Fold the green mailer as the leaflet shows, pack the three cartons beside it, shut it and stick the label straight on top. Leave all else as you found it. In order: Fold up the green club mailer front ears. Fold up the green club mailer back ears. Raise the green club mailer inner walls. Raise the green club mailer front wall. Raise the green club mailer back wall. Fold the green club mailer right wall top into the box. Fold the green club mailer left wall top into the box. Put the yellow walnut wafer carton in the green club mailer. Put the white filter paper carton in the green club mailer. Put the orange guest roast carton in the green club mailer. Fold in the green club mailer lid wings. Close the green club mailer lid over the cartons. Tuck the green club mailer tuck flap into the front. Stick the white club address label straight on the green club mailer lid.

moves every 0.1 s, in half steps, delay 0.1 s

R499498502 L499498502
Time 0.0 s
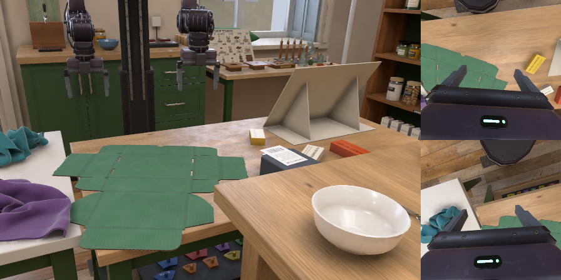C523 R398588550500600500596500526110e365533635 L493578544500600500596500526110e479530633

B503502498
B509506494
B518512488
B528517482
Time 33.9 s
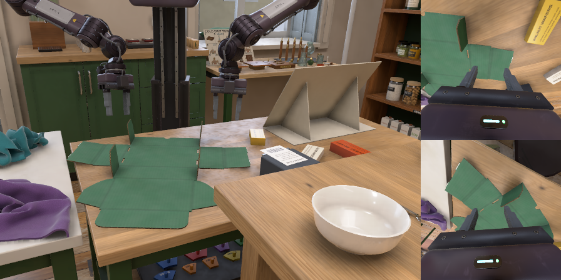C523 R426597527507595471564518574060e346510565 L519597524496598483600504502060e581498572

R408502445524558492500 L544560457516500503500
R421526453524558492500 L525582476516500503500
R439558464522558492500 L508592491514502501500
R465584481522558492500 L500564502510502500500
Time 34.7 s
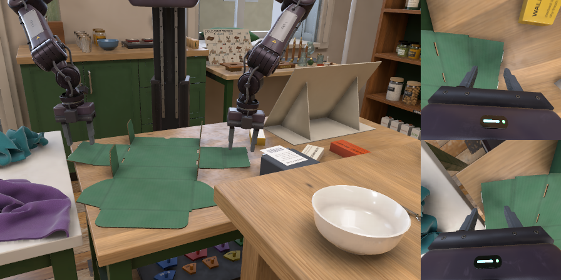C523 R402619512507600501600493502060e352516563 L530619513493600500600507501060e572508563

R500518500 L498518502
R502512500e507500493 L498512500
R502510502e505500493 L500510500
R500506502 L500506502
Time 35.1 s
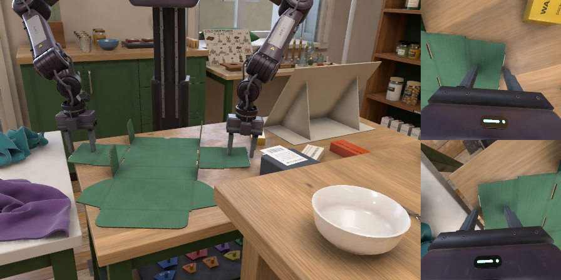C523 R402624512507600501600493501060e355518562 L529624514493600500600507501060e570510563

hold
hold
R502504502 L498502502
R506500503 L496500501
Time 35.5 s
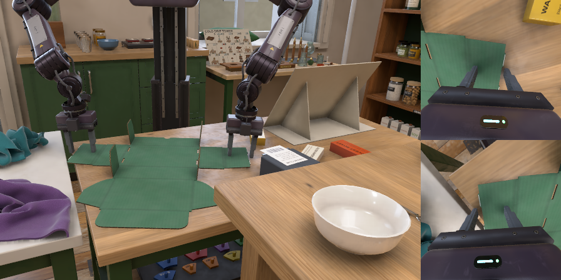C523 R402624512506600500600494501060e355518562 L529624514494600500600506501060e570511562

R514500503 L487500502
R522500502 L479500502
R522498502 L479498502e494500491
R514496503 L487496502
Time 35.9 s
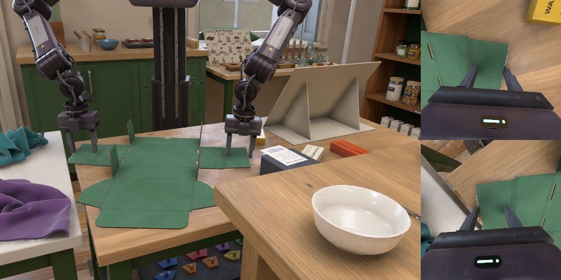C523 R404624512506600501600494501060e356518561 L528624514494600500600506501061e569511562

R510486502500500502500 L489484502498500498500
R510476502499500508500 L489474502499500492500
R510480502 L490480500
hold
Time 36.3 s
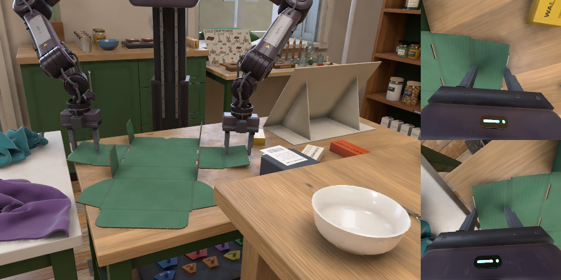C523 R405621512502600500600498501060e356518560 L527621514498600500600502502061e569510561

hold
hold
R514480503500500510500 L486482501500500490500
R522464502500500520500 L477464502500500480500
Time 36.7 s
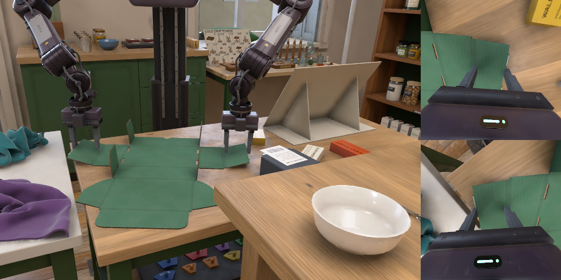C523 R405620512500600500600500501060e356518560 L527620514500600500600500502061e569510561

R528458501500500522500 L471456501500500478500
R532460502500500522500 L467458500500500480500
R536462501500498520500e552500451 L462462499499502482500
R536468501499498516500e546480437 L461468501499502484500
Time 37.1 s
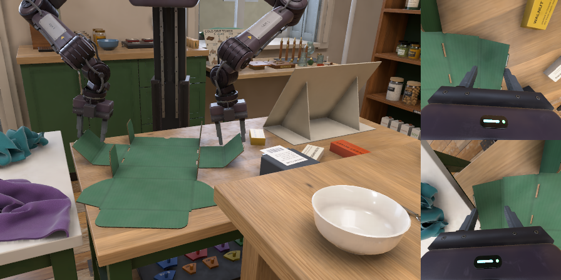C523 R411612513482598500598518501060e364520554 L521611514518598500598482502061e564511555

R520480500499500506500e518476457 L478482500499500494500
R500494500499500492500e485480491 L498496502501500506500
R475512504500500478500e444480528 L524512504500500522500
R457528504501500464500 L542526506499500536500
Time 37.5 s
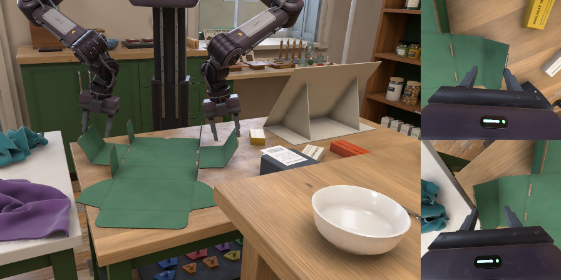C523 R413609512481598500598519501060e367516546 L519609513519598501598481501061e560512552

R453538504500500455500 L546538504500500545500
R459538501498500455500 L540538501498500546500
R474524499499500471500 L527524499497500530500
hold
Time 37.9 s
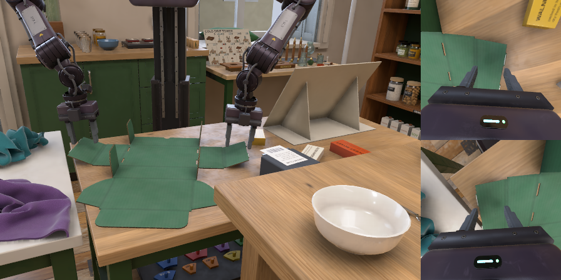C523 R404617513511599501599489501060e351512559 L528617514488599500599512502060e573507564

R498500498499500496500
hold
R499498504500500500500
R499498504
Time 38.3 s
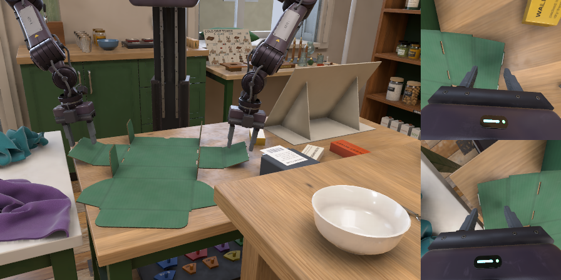C523 R404617512514599500599486501060e350511561 L528617513486599499599514502060e574507565

R500502502500500498500 L502502502502500502500
R495516503501500484500 L503514505501500518500
R493526503500500469500 L503524505500500533500
R497516504499500471500 L501516504500500531500
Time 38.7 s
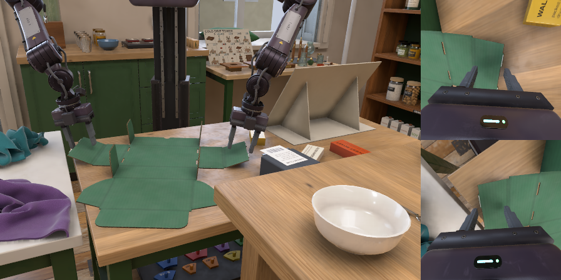C523 R403620512522597501597478501060e349511561 L529620514477597500597523502060e574507566

R506500503500500478500 L493502503498500522500
R510492502500500480500 L489494502498500520500
R512486502498500475500 L487486502500500522500
R510468500500500467500 L488466500500500533500
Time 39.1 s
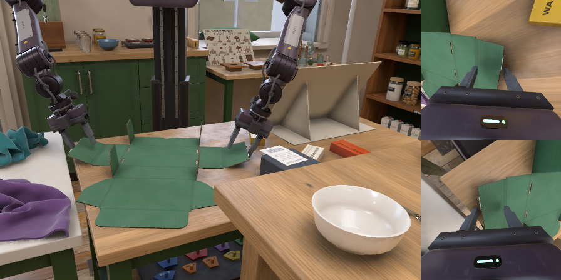C523 R405620513540592501592460501060e348511564 L527620514459591500591541501060e574508569

R510448502501500462500 L489448502499500538500e515482509
R514438503500500467500 L487438504500500533500
R526432503498500479500 L475430504498500522500
R550420505485500491500 L451420503484500507500e527474542
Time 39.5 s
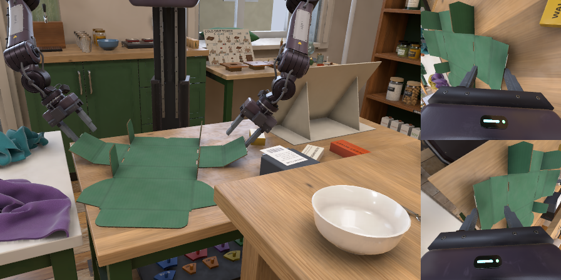C523 R407609512561579501579439501060e344509568 L524609514438579499579562501060e578505571

R570410509473500501490 L430412505472500497490
R580422509479500504500 L419422508480500496500
R585444503492500501480 L414442503494500499480
R594468497 L407466495
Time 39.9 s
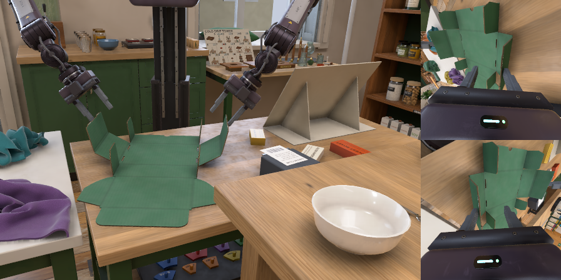C523 R423591514561579490579440510060e339503574 L509591515439578489579561493051e583498579

R596486495 L403484494500500502500
R596500499501500496500 L405500499499500506500
R591510504499498492500 L408510503499502508500
R580522509499498492500 L420522506501502508500
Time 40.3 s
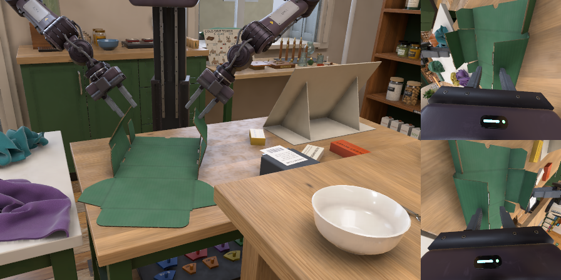C523 R444589513563577490578438510040e346511568 L488589513437577488578563493040e579505575

R556524506499500494500 L442522504501500506500
R483496503499502506500 L516496503499498494500
R411468500500502520520e452448505 L589468502499498482520
R378472500499504526500 L621472504501496474500
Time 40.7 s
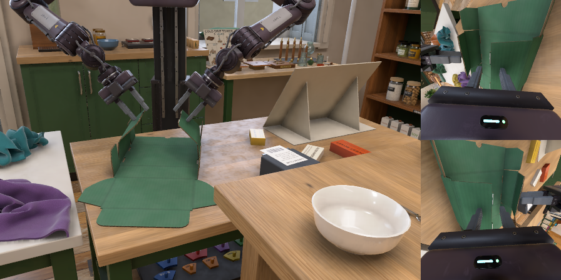C523 R448590513562578490579439510040e351516566 L484590514438578488579561493040e574511572

R376496502499504526500 L621496504501496472500e536444517
R384526501500504531500 L613526502500496469500
R400540500500500535500 L599542502500496465500
R438514507499482538500 L562514507506496465500
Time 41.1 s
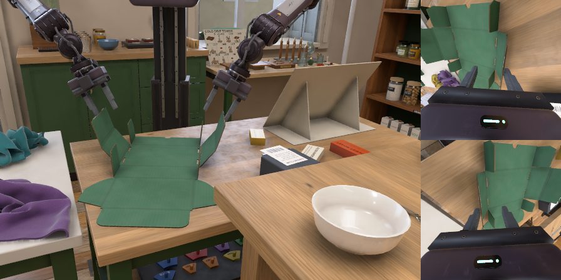C523 R422592513543590488590458508057e341505570 L510592515458590487591542496060e582499577

R475474516495462540500 L523472516510496465500
R513458539489438539500 L485458540508496467500
R545462563483422536476 L458464565501498472470
R572478562475424528500 L445486577490498478500
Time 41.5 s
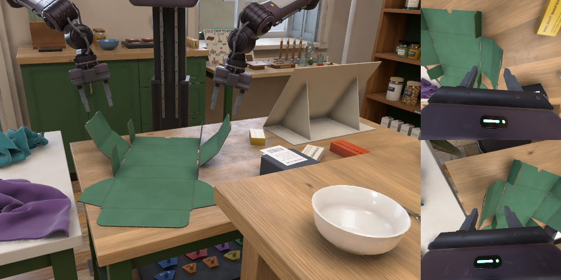C523 R419588519519598492590486542060e343504564 L513588520482598491598518500060e581499573

R592496551466430518500 L440512581479498484500
R600510545465436514500e550542471 L445530577476498489500
R596514542465440512500e545536476 L451536570475498491500e492528521
R572520538472452507500e526520489 L466536555479498492500e495512507
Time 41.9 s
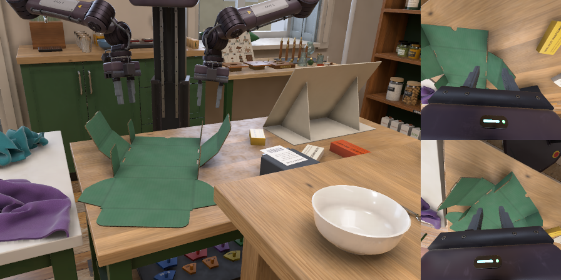C523 R439588530513596475556514582036e353512557 L500591537493597476600507500043e578506575

R545526533479464504500e508500489 L479534539485498493500e498500491
R531528528483468505500e506486477 L484534530487498496500e493496474
R529528528483470505500 L486534530487498496500e482500456
R529534530481468505500e530476445 L496522520491500496500e483502460
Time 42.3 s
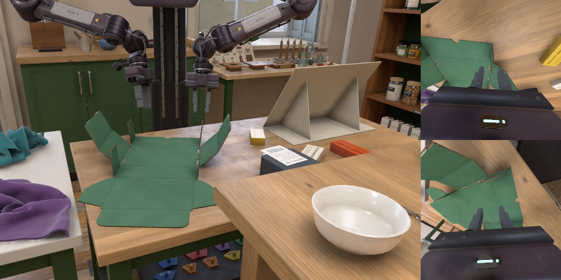C523 R449594537516592464529530591036e357514553 L495599546499594466600502502030e577507573

R528542534479464504500e550482438 L503508507
R528546536479462506500e570490438 L502500502498500500500
R521536528483468505500e568496453 L500498502
R510516514491484502500e535498478
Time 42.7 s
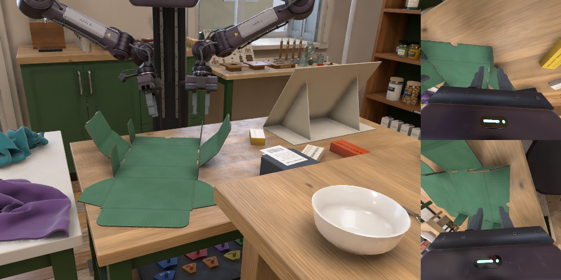C523 R456603544523587456502545589036e369511540 L495601548501593463600500501030e574508568

Re507500495
hold
hold
hold
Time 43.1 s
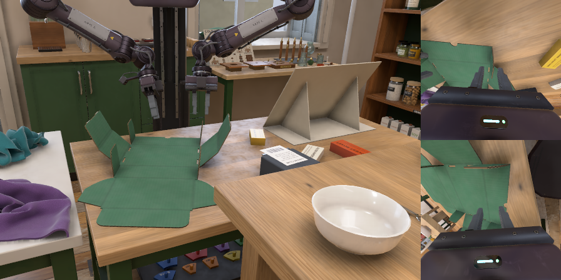C523 R456604545524586455498547588036e374510537 L495601548500593463600500501030e574508568

L501524496500500500492
L502550488
L501558484
L501552482
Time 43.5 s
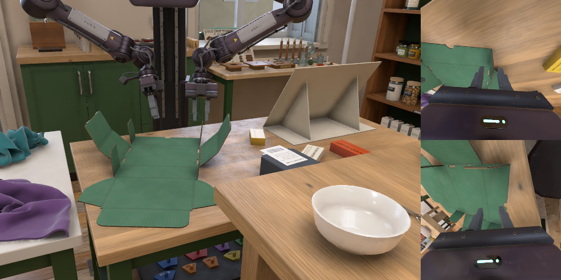C523 R456604545524586455498547588036e374510537 L496608546501593463600500502030e573510567

L500536488
R499500504 L499520494500500500478
L500508498
hold
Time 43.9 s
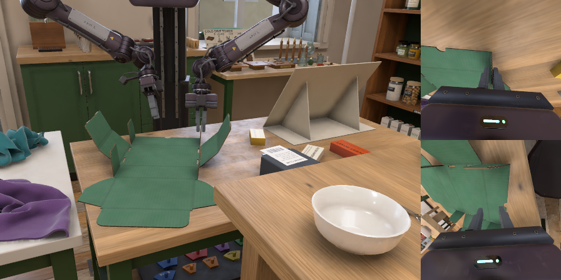C523 R456604545524586455498547589036e374510537 L496616543501593463600500502003e570514567

hold
R500500502 L496492499512500500500
R500502502 L495484495524500500500
R500502502498500498500 L499484492528500501500
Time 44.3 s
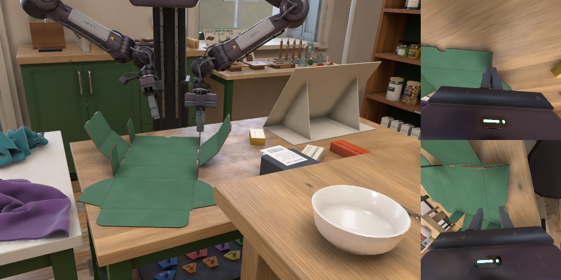C523 R457604545524586455498547588036e374510537 L495615542500595469600500501002e570514569

R500502502 L502486490531500500500
R502502500 L504488491533500500500
R502502502 L503490486537500499500e456524463
R500502502 L501490482549500499500e440518428
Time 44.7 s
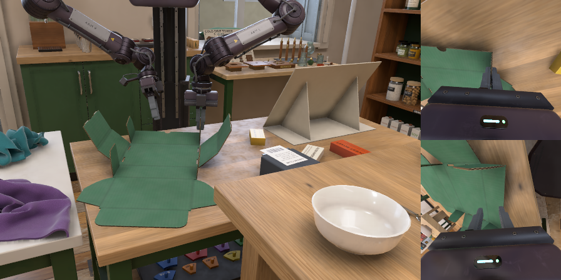C523 R457605545525586455499547588036e375510536 L496612540499600491600501501002e567520572

R500504502 L500488478559500499500e431502402
R500504500 L498488477561500499500e429478389
R502502502 L500488480549498499500e440460397
L500490488525498498500e466470443
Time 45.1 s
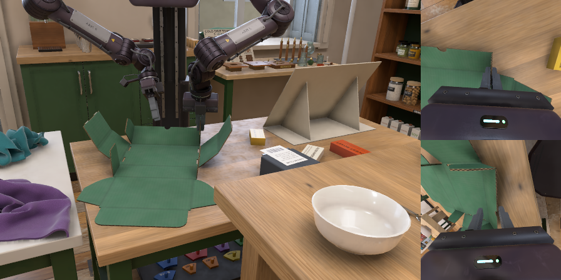C523 R457606545525586455499547588036e376511537 L496610535499595531600501501002e554519554

hold
hold
hold
R504516491
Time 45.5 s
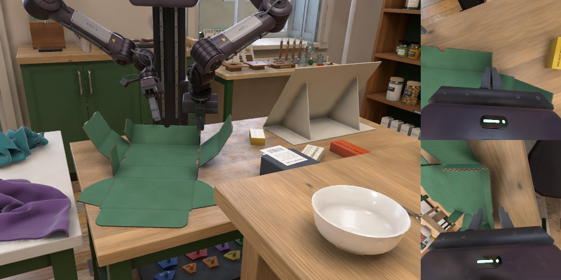C523 R457606546525586455499547588036e376511536 L496609534499593537600500502002e551516547

R508534477
R513542474
R513544472
R513540474
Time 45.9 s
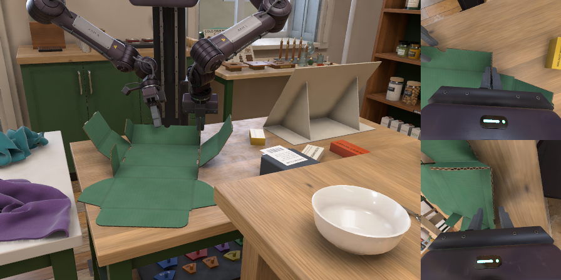C523 R460614540525586455499547588036e377514538 L496609534499593537600500502002e550516547

R512532478500500498464
R506518489
hold
hold
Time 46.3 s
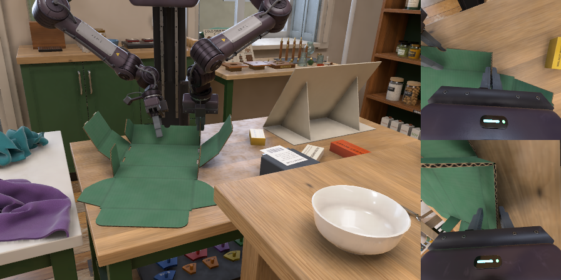C523 R462620536525586455499547588036e380517540 L496609534499593537600500502002e550516547

hold
hold
R498502500 L500500502498502502511
hold
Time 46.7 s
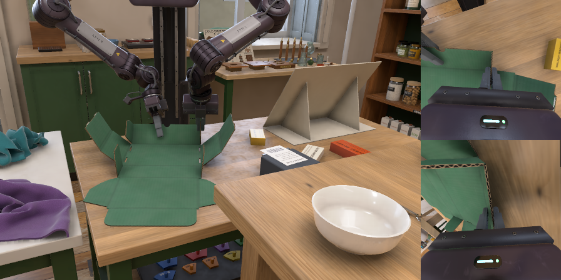C523 R462619537526584453499549587010e381517539 L496609534500592539600499503003e549516546

L499498504496502501500
hold
hold
R495508505508504501500
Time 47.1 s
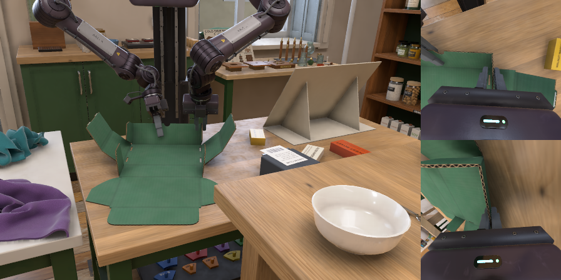C523 R462618536526584452498550587003e381517539 L496609534500592538600500502014e550516547

R495508503 L498498500498500500516
R497506495512504500500 L498492498500500500500
R496502487518502501500 L499482496500502500512e503486486
R497502483531502500500 L498468487e506470477
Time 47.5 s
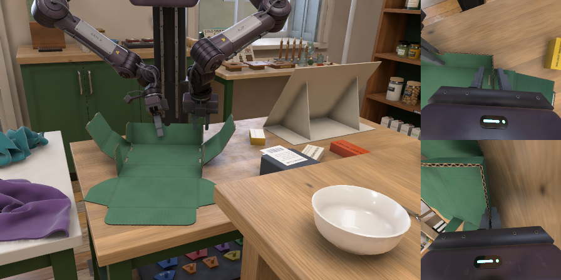C523 R462618535525587457498545589003e379517540 L496608534499593538600500502037e550516547

R497502481545502498500 L500458480500502500500e505460470
R495506483549502499500 L501450462495528507500e498438455
R492508486549500499500 L504446436488564512540e485416438
R494510491539500499500 L503458415485582516540e469406435
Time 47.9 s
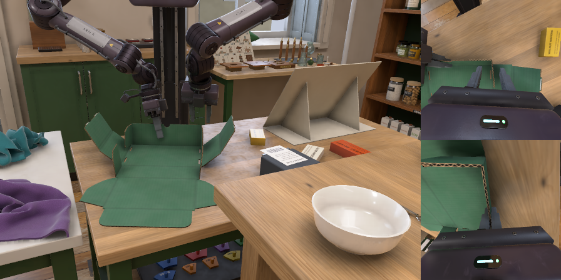C523 R463617532525596485499516599003e374519544 L496598527502594534599503485047e551506540

R493514495522502500500 L501476407485584516536e461416446
R494514499510502500500 L499492404483584515500e464446465
L499506404483584517500e469468478
L499514404483584517500e474486485
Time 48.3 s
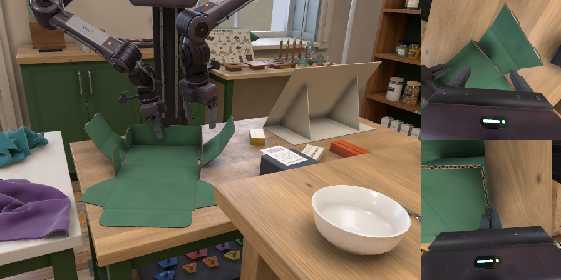C523 R462617531525597500499500600003e377518542 L497595505508598519568508427090e544489528

L501518405483584515500
L501534417483576515500
L498552435485566514500
L499542463490542508500
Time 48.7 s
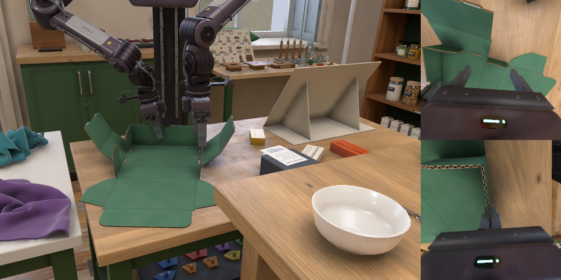C523 R462617531525597500499500600003e377518542 L497601486502600503514503401090e539487526

L498516487495516503500
hold
hold
hold
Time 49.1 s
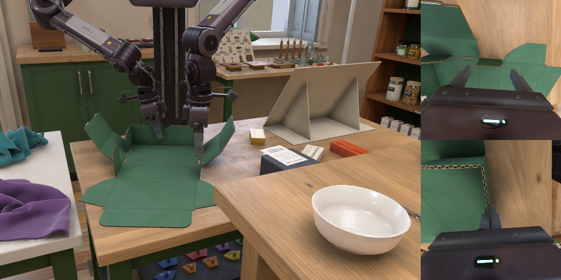C523 R462617531525597500499500600003e377518542 L497605482500600500500500400090e537489525

hold
L500500502
L499502504
hold
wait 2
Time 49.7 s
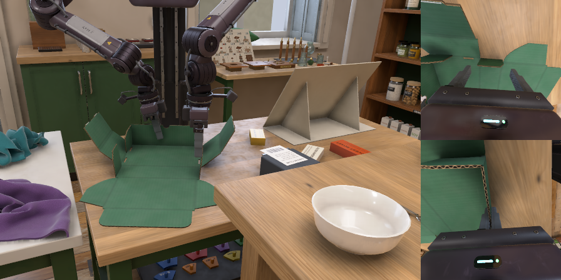C523 R462617531525597500499500600003e377518542 L497605483500600500501500400090e537490526

L508534503
L515568505
L511568504
L502546502
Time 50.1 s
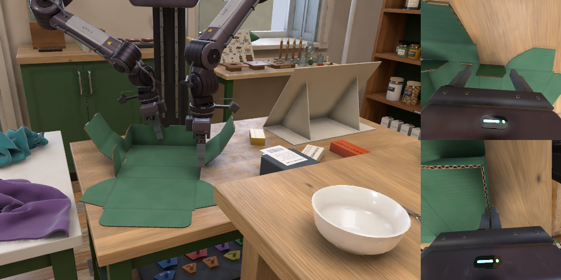C523 R462617531525597500499500600003e377518542 L499615483500600500501500400090e534494526

L497518508
L498494512
L499476516
L500468520
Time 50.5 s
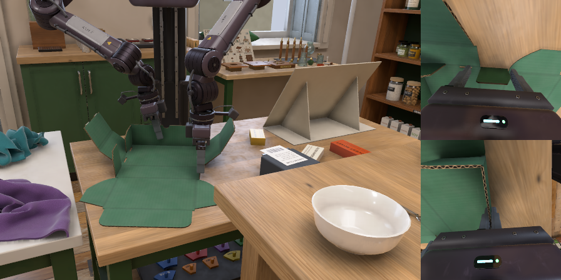C523 R462617531525597500499500600003e377518542 L499618485500600500501500400090e533498527

L500466524e527474499
L500470533e526474501
L499472538
L500476543504500501484
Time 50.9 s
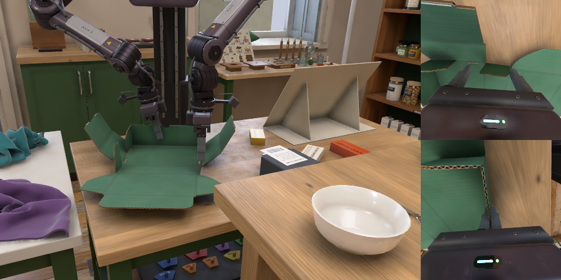C523 R462617531525597501498500600003e377518542 L499610489500600498501498400091e540492527

L500478543
L501482541504500499469
L498488542
L500494545504500499467
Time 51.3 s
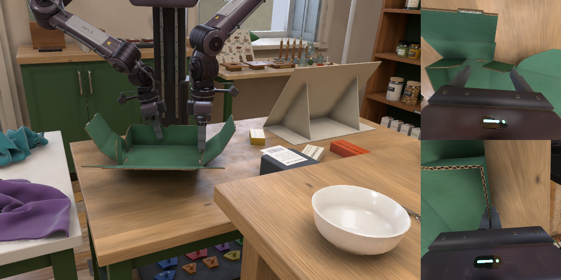C523 R462617531525597501497500600003e377518542 L499605495500600498502498400084e546488529

L500504553
L500516557
L498524555
L499528549e501512504
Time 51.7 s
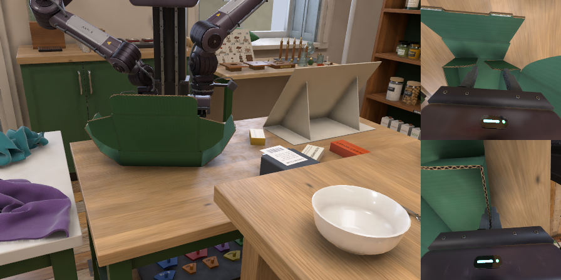C523 R462617531525597501497500600003e377518542 L498604505500600498502498400058e550488531

R494512497 L501532539
R492510499500504502511 L503532527
L504526513
L504518501504500501500
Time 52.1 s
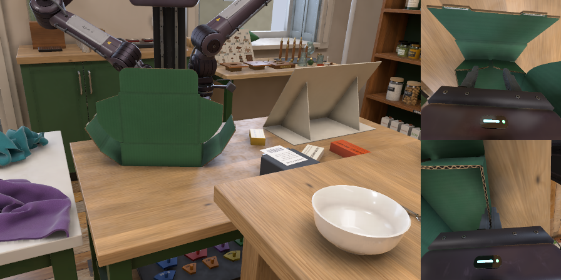C523 R462617531525597500497501600003e377518542 L498607512500600498501498400056e551490532

L504518501
R492508497
hold
R502494500500502500536
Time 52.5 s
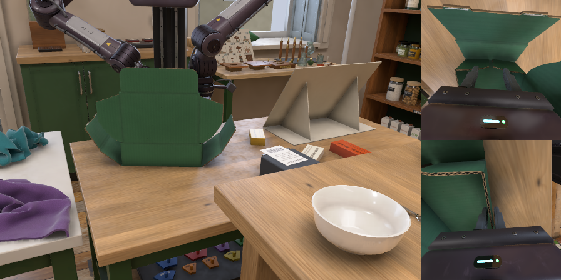C523 R461618531524597500499500600014e377518542 L498607513500600499501499400056e552490532

R496472501
R486444499500500500532
R482416499
R476404496500504500500e461460491
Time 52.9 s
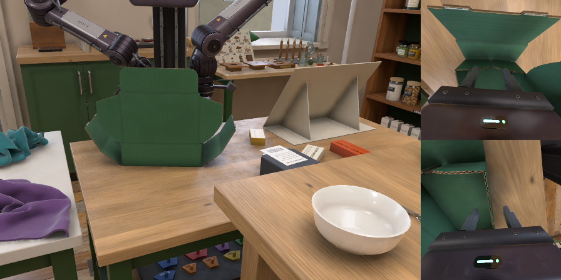C523 R459610531524597500499500600060e374516542 L498607513500600499501499400056e552490532

R450420485500524500500e442458506
R421442475502550500500
R403458472502572498500
R398468469500588498500
